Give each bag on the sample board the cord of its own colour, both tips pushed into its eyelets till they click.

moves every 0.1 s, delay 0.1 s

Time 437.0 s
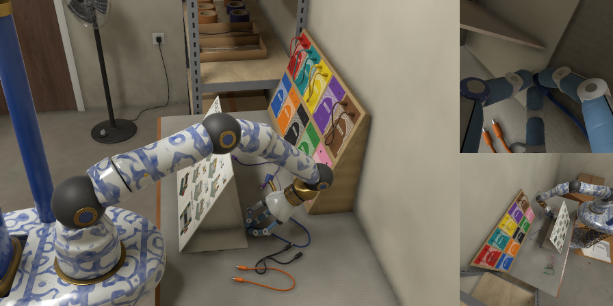C534 R515728495431572502572569498009t500487646i511505647m489505648e483635473

hold
hold
hold
hold
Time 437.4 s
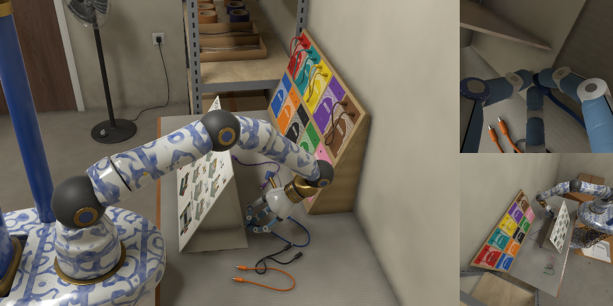C534 R514726494430572502572570498009t500487646i511505647m489505648e483633473

R467501483492511508500
R471490485488519504500
R474482486486525502500
R478478489485529502500
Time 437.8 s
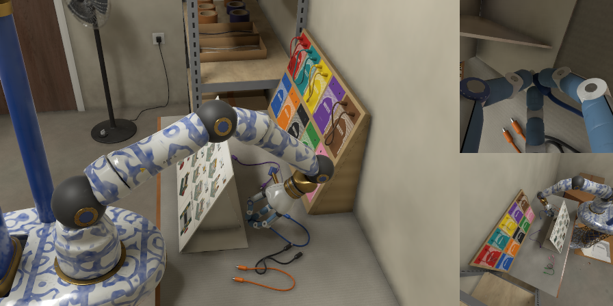C534 R515720495435576508573565480009t500487646i511505647m489505648e481627472

R480476490486531502500
R482476490487532502500
R484475491488532503500
R486475493490532503500
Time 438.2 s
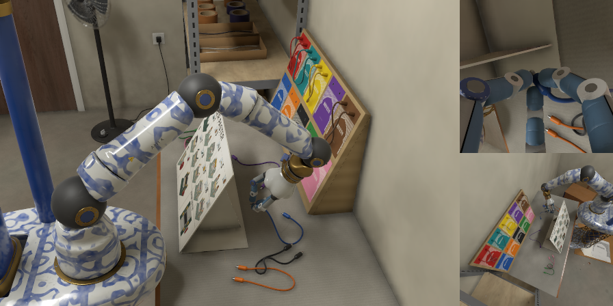C534 R518705495448582523559554440009t500487646i511505647m489505648e472610470

R488475493492532503500
R489474494493532504500
R491474495494533505500
R493474496495533505500
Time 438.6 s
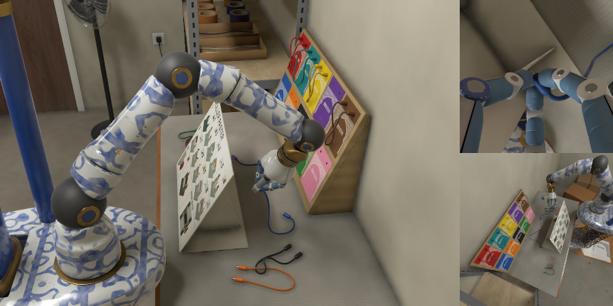C534 R520690496463586537524547415009t500487646i511505647m489505648e462596466

R494472497497532505500
R495471498498532506500
R497471498499532506500
R498470499501532506500
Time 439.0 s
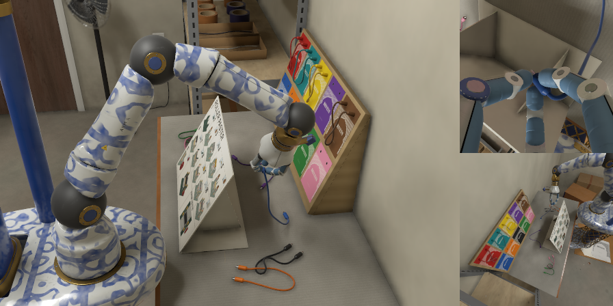C534 R522675496480585548478544413009t500487646i511505647m489505648e451587461

R499469500503532506500
R500468500504531507500
R501467501505530507500
R501465503507530507500
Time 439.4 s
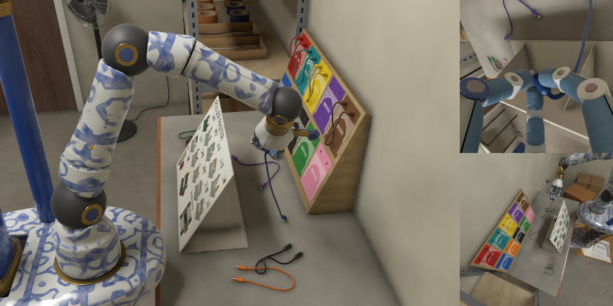C534 R525661497497581559437544436009t500487646i511505647m489505648e440579455

R496466506509530507500
R491471508510530507500
R483479513511529508500
R477486517512527509500
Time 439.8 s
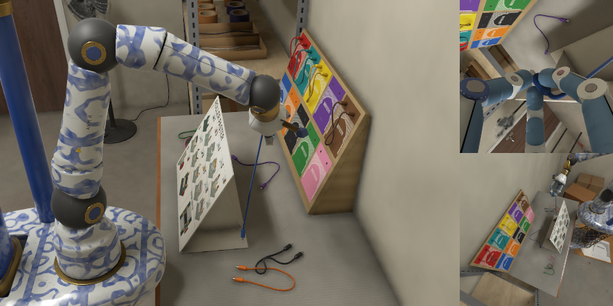C534 R524649500516573567412541477009t500487646i511505647m489505648e428574446

R477490517512522508500
R480492513510516505500
R488492506506509502500
R493491501502504501500
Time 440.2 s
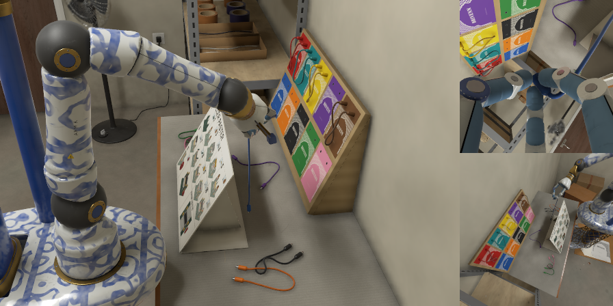C534 R517648506528565570405531509009t500487646i511505647m489505648e418572436

hold
hold
R496492500501500499500
R496492500
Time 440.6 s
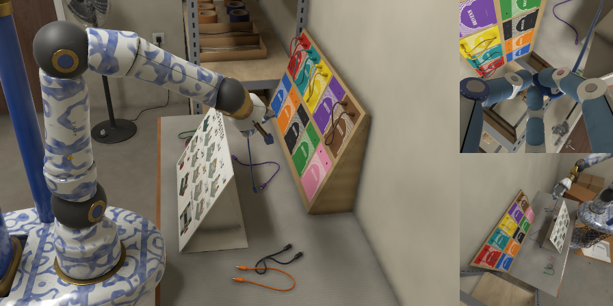C534 R516648506529565570405530511009t500487646i511505647m489505648e417572435

hold
B500502500
B500507500
B500511500
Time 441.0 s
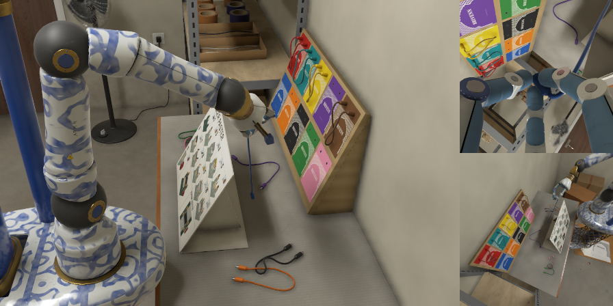C534 R516648507529565570405530510009t500487646i511505647m489505648e417572435

B500515500
B499519500
B499524500
B500528500
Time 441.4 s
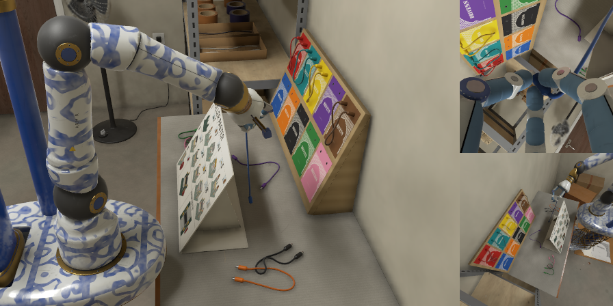C534 R515648514528565570405530510009t500487646i511505647m489505648e416572442

B500531500
B499534501
B499538501
B500541500
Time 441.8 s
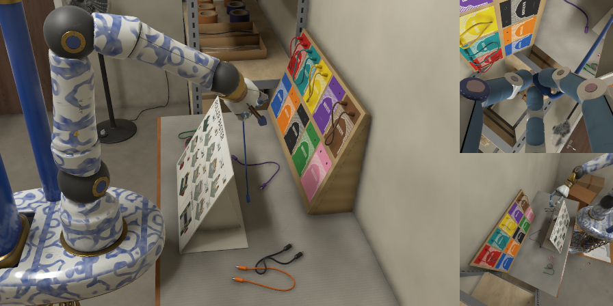C534 R513648529528565570405530510009t500487646i511505647m489505648e414572456

B500544500
B499547500
B499549500
B499550501
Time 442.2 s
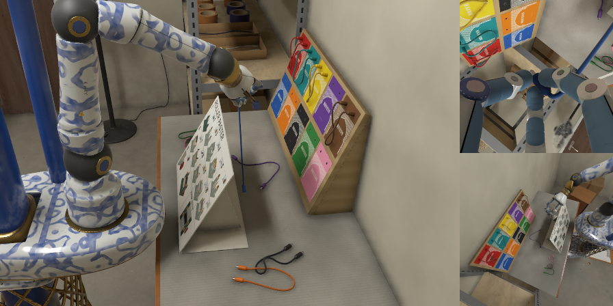C534 R511648549528565570405530510009t500487646i511505647m489505648e412572475

B499552501
B499553500
B499554500
R500494500 B498554501
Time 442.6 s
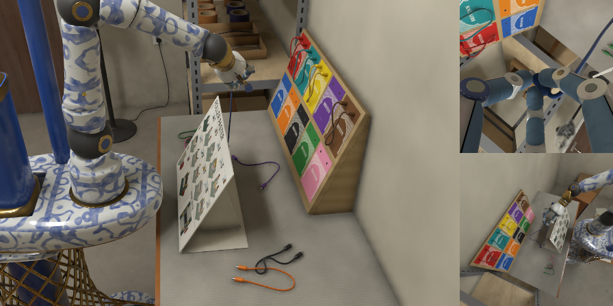C534 R505646572529564571406532511009t500487646i511505647m489505648e409572498

R524516504497501503500 B497554502
R535524504 B502555500
B503555500
R495499499 B499554501
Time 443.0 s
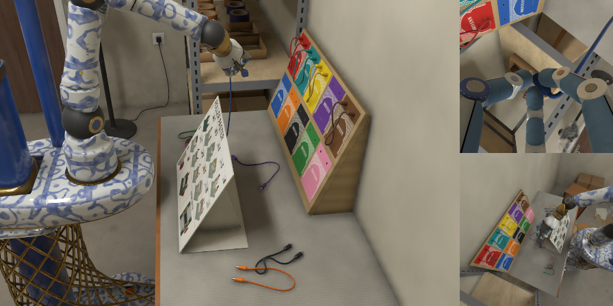C534 R504649597528566569405530510009t500487646i511505647m489505648e413573533

B498552500
B499550500
B499548500
B498546500
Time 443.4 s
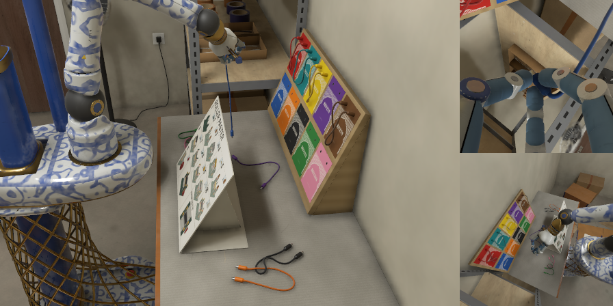C534 R501649620529566569405530510009t500487646i511505647m489505648e411574557

B499544501
B499541501
B499538500
B500535500
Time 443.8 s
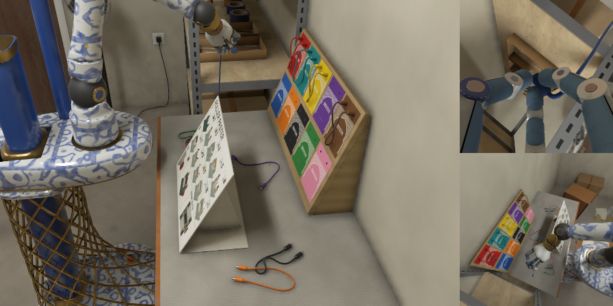C534 R497649639529566569405530510009t500487646i511505647m489505648e408574576

B500531500
B499527500
B499524500
B500520500
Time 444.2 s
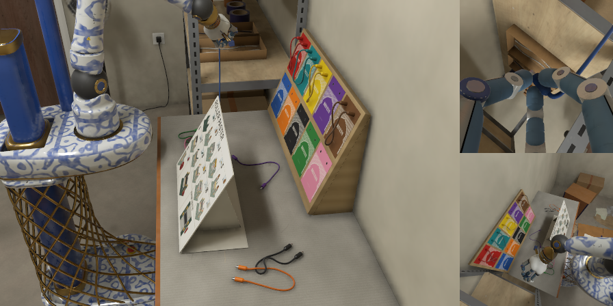C534 R495649652529566569405530510009t500487646i511505647m489505648e406574590

B500515500
B500511500
B500507500
hold
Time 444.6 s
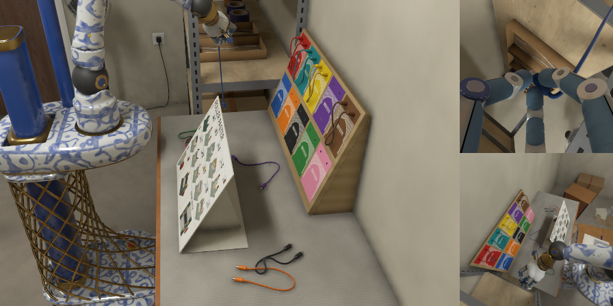C534 R495649659529566569405530510009t500487646i511505647m489505648e405574597

hold
hold
hold
hold
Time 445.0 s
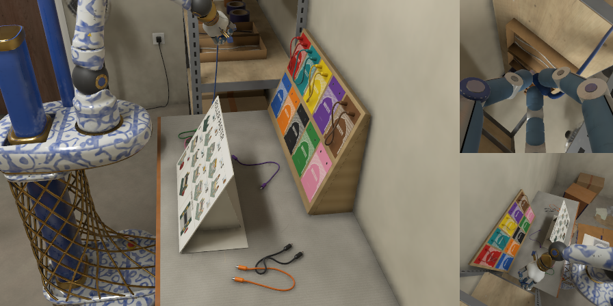C534 R495649659529566569405530510009t500487646i511505647m489505648e405574598

hold
R500500500506506503500
R500500501511513507500
R500500502514518509500
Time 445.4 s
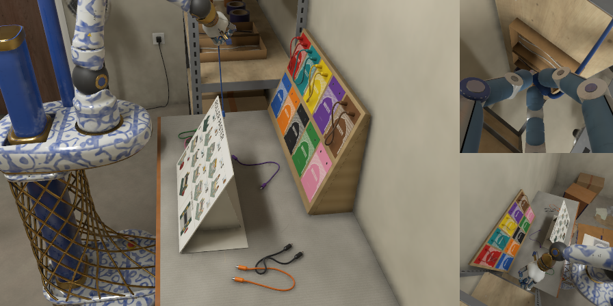C534 R495649659531563571405526518009t500487646i511505647m489505648e405574598

R501502500515521510500
R502512487513519509500
R503521474510515507500
R505526466505508504500
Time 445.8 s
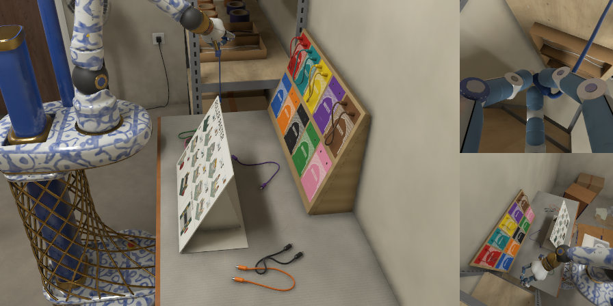C534 R496652656543553573412506548009t500487646i511505647m489505648e403573595

R505528464
R505529464500500500500
R505529463
R507529464
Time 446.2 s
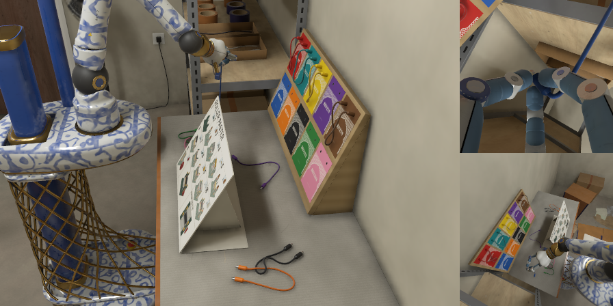C534 R498665640545552572414503552009t500487646i511505647m489505648e410575598

R510529468e537517516
R520529482
R530527498
R536521512
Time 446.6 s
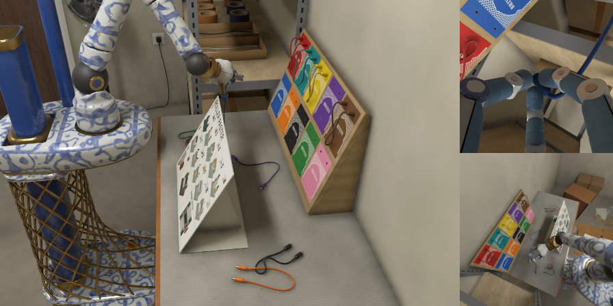C534 R505678629545552572414503551009t500487646i511505647m489505648e426582605

R537515522
R537512526
R537511527
R537511526
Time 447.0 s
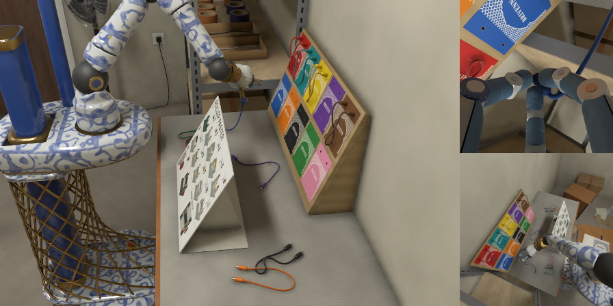C534 R522685638544553573414502551009t500487646i511505647m489505648e439593613

R537511525e519525515
R532510518
R526509511
R520505505
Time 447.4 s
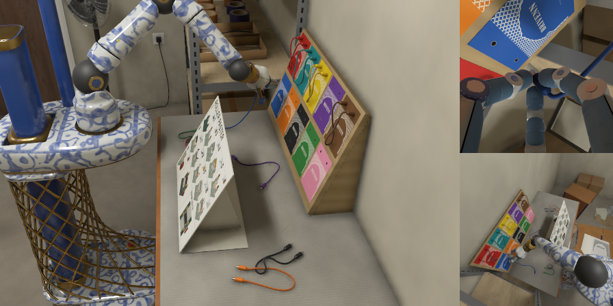C534 R537690647544553572414502551009t500487646i511505647m489505648e448604618

R514503503
R508501502
hold
hold
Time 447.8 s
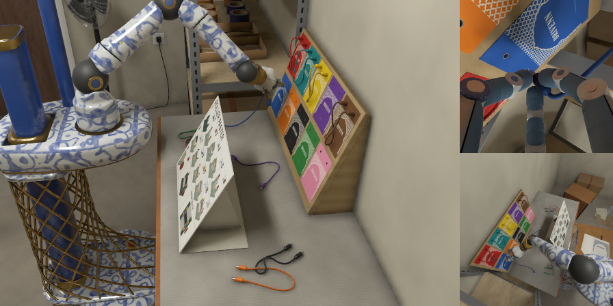C534 R542692648545552572414503551009t500487646i511505647m489505648e452609618

hold
hold
hold
R501499501
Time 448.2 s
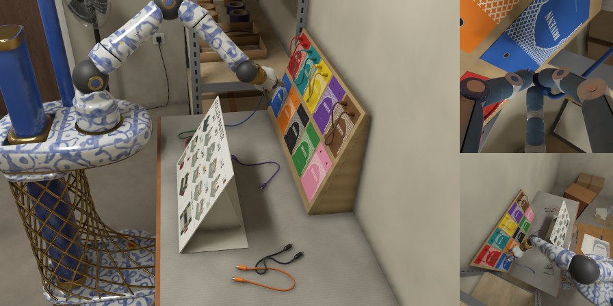C534 R542692648545552572414503552009t500487646i511505647m489505648e452608618

hold
hold
hold
hold
